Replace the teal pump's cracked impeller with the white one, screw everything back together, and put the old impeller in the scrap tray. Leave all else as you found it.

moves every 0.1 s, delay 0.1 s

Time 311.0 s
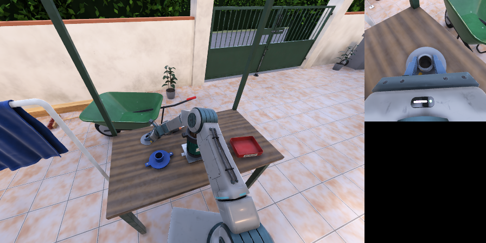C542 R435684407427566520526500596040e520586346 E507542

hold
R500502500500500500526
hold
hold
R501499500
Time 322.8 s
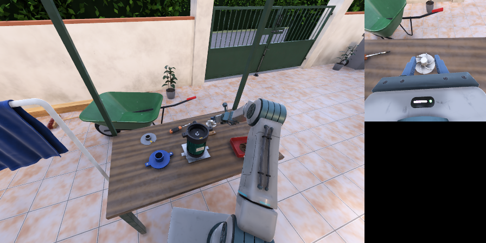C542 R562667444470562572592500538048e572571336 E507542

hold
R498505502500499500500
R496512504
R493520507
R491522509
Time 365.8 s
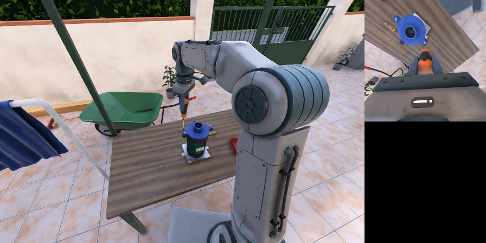C543 R503592373501600499462500407031e536527292 E507542

R500500499501438499500
R501499499501438500500
R501499499500438500500
R501500498500438499500
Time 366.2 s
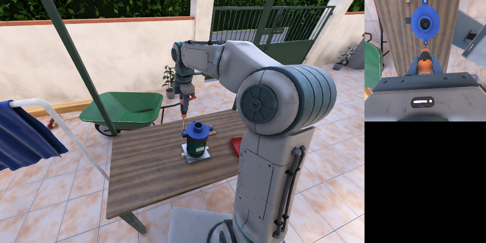C543 R503592373501600501556501417031e539527292 E507542

R501500499500442499500
R500500499500463500500
R500499500500485500500
hold
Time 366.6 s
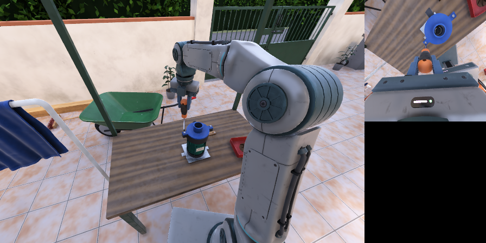C543 R503592372500600501594500467031e540527292 E507542

hold
R501504500501500500500
R502508500502500500500
R501510499
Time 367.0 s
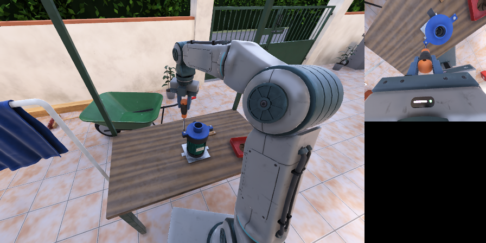C543 R503592372500600501595500469031e540527292 E507542

R500509500501504500500
R500506501500525500500
R499503502500548501500
R499503502500560501500
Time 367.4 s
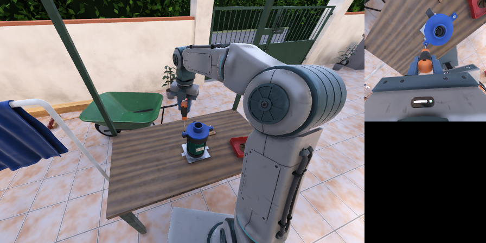C542 R503595372501600503591501458031e540527291 E507542

R499503502500563501500
R499503502500564501500
R500503502500564501500
R500503502500564501500
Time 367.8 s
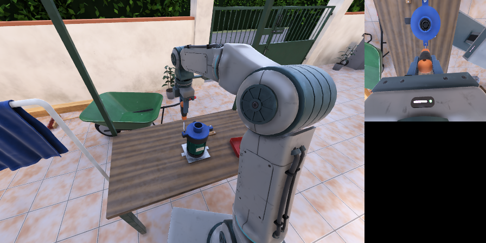C542 R503595373503600501515501401031e536527292 E507542

R501503502500564502500
R501503502499564502500
R501503502499564501500
R501503501499564501500
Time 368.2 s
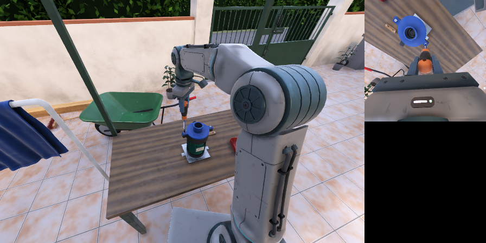C542 R503595374503600499441501419031e535528293 E507542

R501503500500564501500
R501503500500564501500
R501503500500564501500
R501503500500564502500
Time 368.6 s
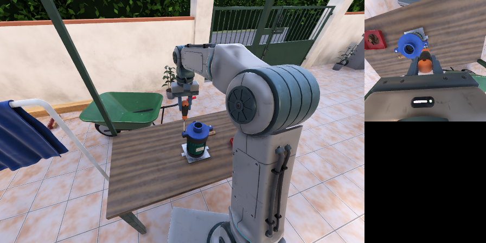C542 R504595374502600498400501495031e533528293 E507542

R501503500500564502500
R501503499500564502500
R500503499500564501500
R500503499500564501500
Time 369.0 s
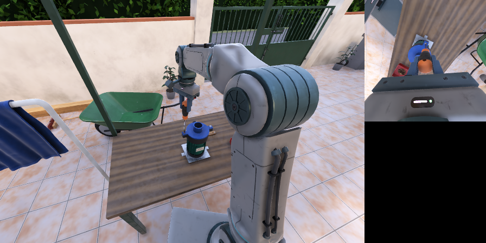C542 R504595374499600497434501575031e531528292 E507542

R500503499500564501500
R499503499500564501500
R499502499500559501500
R499496500
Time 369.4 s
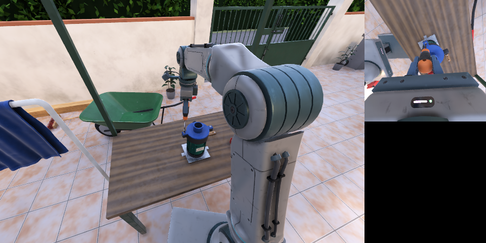C542 R504595373498600499518501598031e530527289 E507542

R500491500501502501500
R500489501501470500500
R501493501500450499500
R500497502500441499500
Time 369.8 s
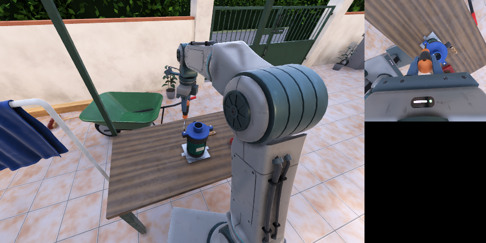C542 R504593373497600500529501596031e530527288 E507542

R500499502500439499500
R500499501500438499500
R500500502500438499500
R499501501500438500500
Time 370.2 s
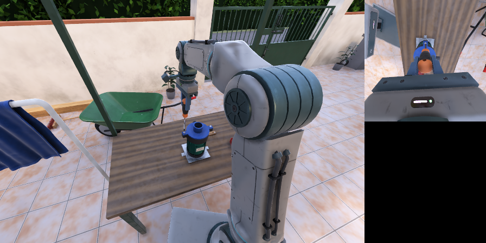C542 R504592374499600498447501585031e531527291 E507542

R499500501500438500500
R498500500500438499500
R498500501501438499500
R498500500501439499500
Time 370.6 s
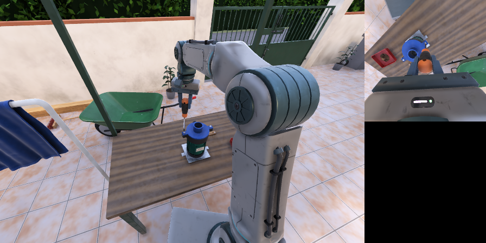C543 R504592374500600497401501513031e533528293 E507542

R499499499500439499500
R499499499500438499500
R499500499500438499500
R499500499501438499500
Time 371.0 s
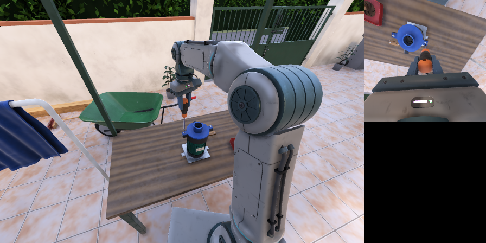C543 R503592374503600498426501432031e534528293 E507542

R499500498500438499500
R500499498500438499500
R500499498500439500500
R500499498501439500500
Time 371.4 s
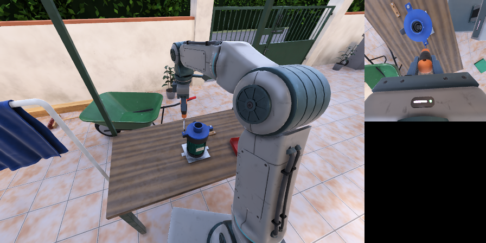C543 R503592373503600501505501400031e536527292 E507542

R501500498501438499500
R502500498500438499500
R502500499500442499500
R501500500500462500500
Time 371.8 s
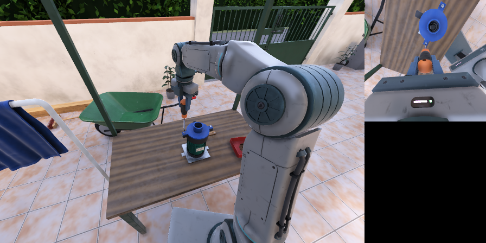C542 R503592372501600503580501440031e539527291 E507542

hold
hold
R500500500500500500500
hold
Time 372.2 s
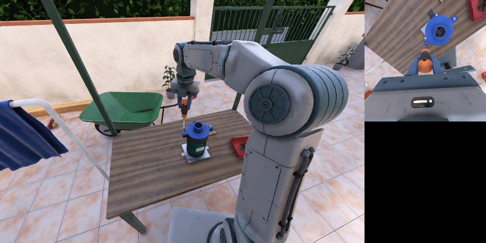C543 R503592372500600503595501469031e540527291 E507542

R500503500
R500506500
R501509500499500500500
R501509500499504500500
R500507500500525500500
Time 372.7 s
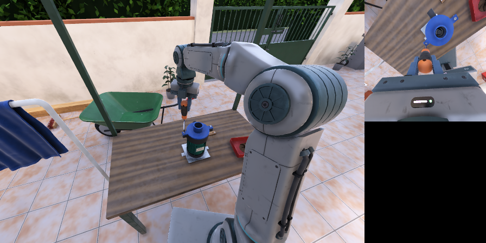C543 R503594372500600502595501470031e540527291 E507542

R499503500500547501500
R498503501500560501500
R499503502499563501500
R499503502499564501500
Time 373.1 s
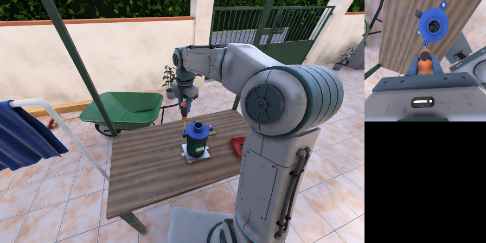C542 R503595373501600503566501425031e538527291 E507542

R500503502499564502500
R500503502500564502500
R500503502500564501500
R500503502500564501500
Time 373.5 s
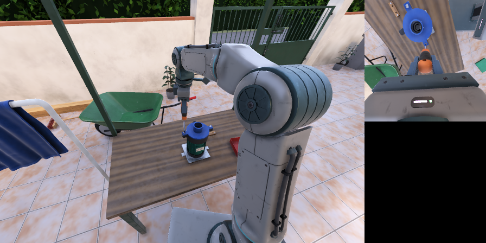C542 R503595373502600501482501402031e536527292 E507542

R501503502500564501500
R501503501500564502500
R501503501500564501500
R501503501500564501500
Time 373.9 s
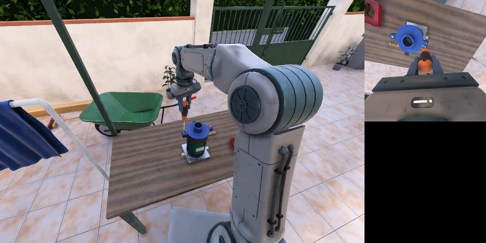C542 R503595374502600499412501453031e534528293 E507542

R501503500500564501500
R501503500501564501500
R501503499501564501500
R501503500500564501500
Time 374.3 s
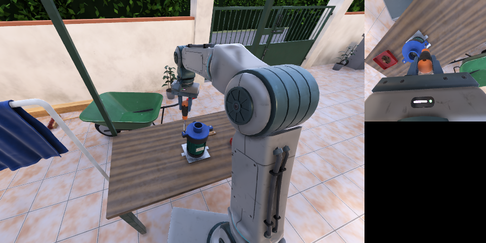C542 R504596374501600497408501539031e532528292 E507542

R501503500500564501500
R500503499500564501500
R500503498501564501500
R500503499500564501500
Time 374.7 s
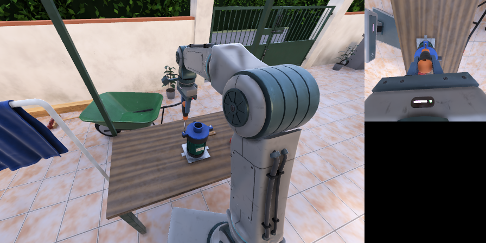C542 R504596373499600498473502596031e530527291 E507542

R499502500500559501500
R499496500500533500500
R500491500500501500500
R501489501500470500500
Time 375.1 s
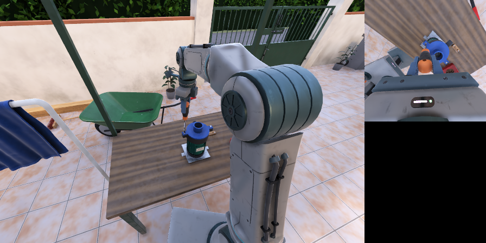C543 R504595373498600500545501589031e529527288 E507542

R501493501500450499500
R500497501501441499500
R500499501500439499500
R500499502500438499500
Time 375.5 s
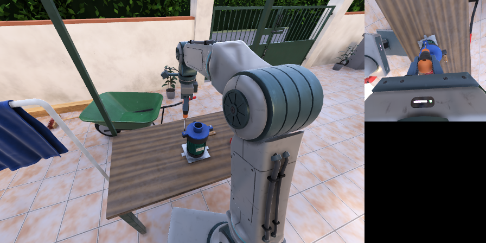C543 R504592373499600499487501599031e531527289 E507542

R499500502500438499500
R499500501500438499500
R499500500500439499500
R499500501500439499500
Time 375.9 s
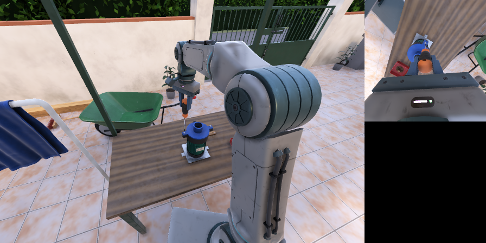C543 R504592374500600498416501554031e532527291 E507542

R499500501500438499500
R498499500500438500500
R498499499500438499500
R499500499500438499500
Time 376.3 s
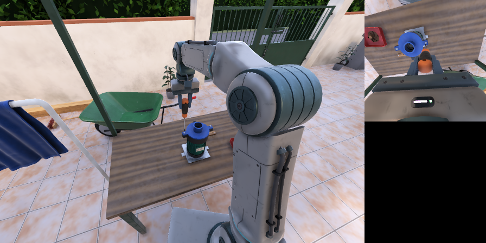C543 R503592374502600499405501470031e533528292 E507542

R499500499500438499500
R499500498500439499500
R500499498500439499500
R500499498501438499500
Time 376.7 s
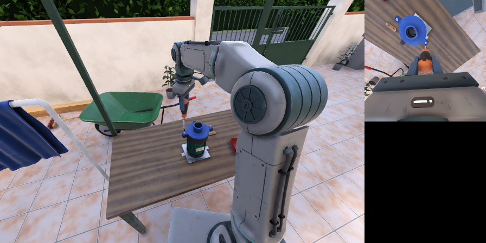C543 R503592373502600500462501407031e535528292 E507542

R500500499500438500500
R500500498500438500500
R501500499500438499500
R502499499501438499500
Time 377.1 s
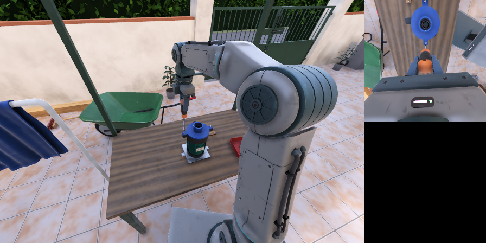C543 R503592373501600501547501412031e538527291 E507542

R502500499500442499500
R501500499500463500500
R500500500500485500500
hold
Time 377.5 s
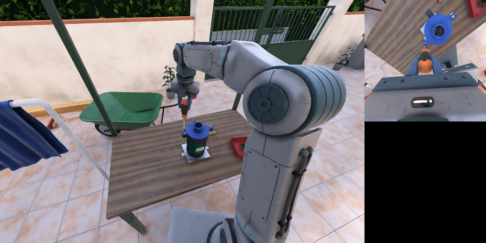C543 R503592372500600502595501467031e540527291 E507542

hold
R500503500
R500507500
R500510500
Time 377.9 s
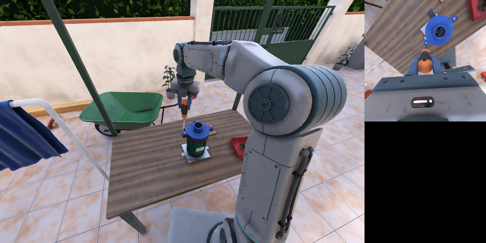C543 R503593372500600502595501470031e540527291 E507542

R500510500500504500500
R500506500500525500500
R499503501500548500500
R499503501499561501500
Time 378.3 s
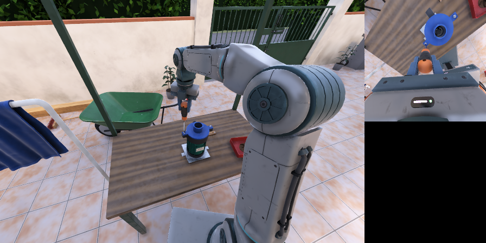C542 R503596373500600502591501458031e540527292 E507542

R499503502499563501500
R500503501499563501500
R500503502499564501500
R500503501500564501500
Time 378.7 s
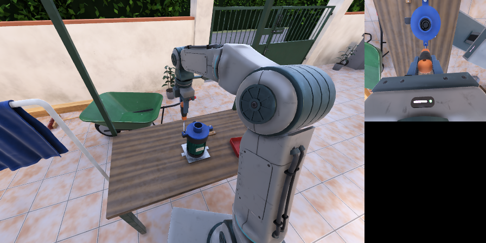C542 R503596373502600501516501401031e536527292 E507542

R500503501500564501500
R501503501500564502500
R501503502499564502500
R501503501500564502500
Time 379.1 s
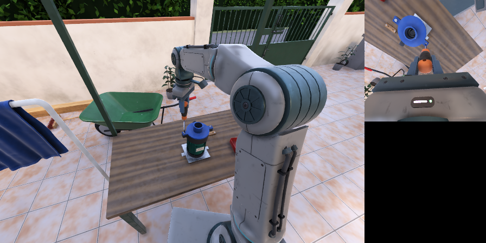C542 R503596374503600500441501419031e535528292 E507542

R501503501500564501500
R501503500500564501500
R501503500500564502500
R501503500500564501500
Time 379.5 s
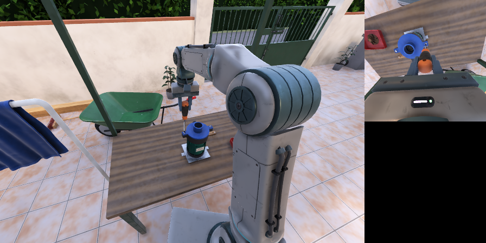C542 R504596374501600498400501495031e533528293 E507542

R501503499500564501500
R500503499500564501500
R500503499501564501500
R500503499500564501500
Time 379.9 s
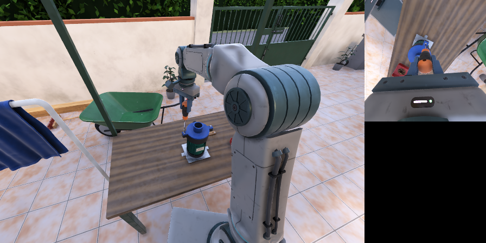C542 R504596373499600498434501575031e531527291 E507542

R500503500500564501500
R500503499500564501500
R499502499501559501500
R500496500
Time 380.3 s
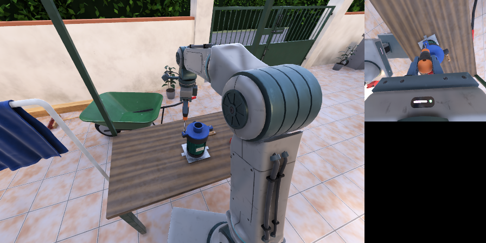C542 R504596373498600500528501596031e530527288 E507542

R500491501500502500500
R501489501500470499500
R501492500500450499500
R500497501500441499500
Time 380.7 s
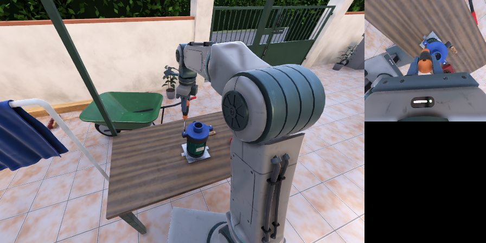C543 R504593373498600500529501596031e530527288 E507542

R500499502500439499500
R500500502500438499500
R500500501500438500500
R500500501500438499500
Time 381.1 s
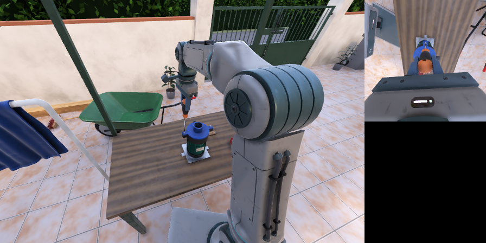C543 R504592373499600499447501585031e531527290 E507542

R499500501500438499500
R498500501500438499500
R499500500500439499500
R499499500500439499500
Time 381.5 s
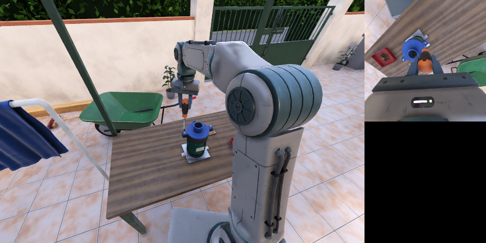C543 R504593374501600498401501513031e533528292 E507542

R499499499500438499500
R499500500500438499500
R499500499500438499500
R499500499500438499500
